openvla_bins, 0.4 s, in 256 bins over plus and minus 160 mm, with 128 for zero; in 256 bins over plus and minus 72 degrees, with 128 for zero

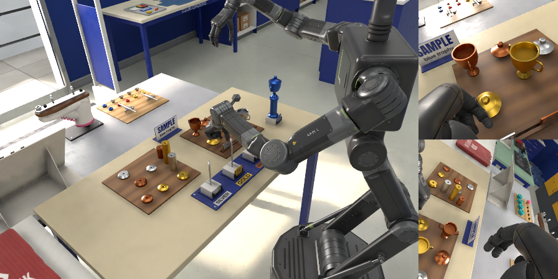R 62 -434 1565, 5 81 58, -81 37 -45, 69, tips 15 5 124, 23 89 126, 7 88 126, -10 40 66, -21 39 60. L 60 -9 1491, 40 65 65, 70 24 -67, 12, tips 15 -28 124, 15 -66 125, 7 -44 74, -10 -41 66, -22 -39 59. Base. Camera 926, -6 -82 -58

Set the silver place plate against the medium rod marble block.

128 128 128 128 128 128 184 128 128 128 128 128 128 128 128 128 128 128 128 128 128 128 130 141 136 128 128 127 14 128 124 128 128 131 128 128 128 128 128 128 128 128 128 128 128 128 128
